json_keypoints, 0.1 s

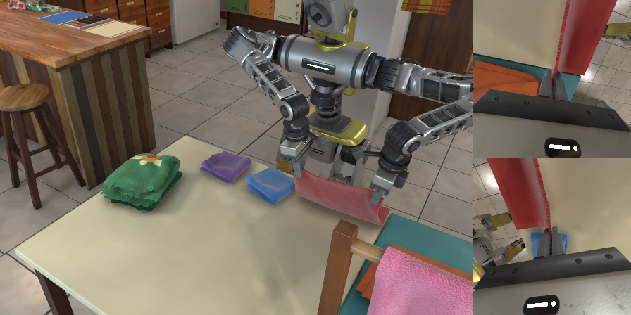R 422 118 977, -8 13 -99, 100 5 -7, 3. L 409 334 977, -7 -14 -99, -100 -5 8, 4. Base. Camera 1286 509 1659, -68 -48 -56, -58 81 1
{"right": {"points": [431.1, 102.2, 1095.2, 410.4, 117.5, 977.5, 433.2, 118.7, 975.9]}, "left": {"points": [417.7, 351.5, 1095.0, 397.3, 333.6, 977.6, 420.8, 334.8, 975.7]}, "base": [0.0, 0.0, 0.000]}

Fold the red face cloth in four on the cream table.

{"right": {"points": [444.0, 102.9, 1080.9, 425.4, 118.3, 962.8, 447.6, 119.5, 961.6]}, "left": {"points": [430.5, 351.7, 1080.3, 411.4, 334.3, 962.5, 436.7, 335.6, 960.9]}, "base": [0.2, 0.0, 0.000]}
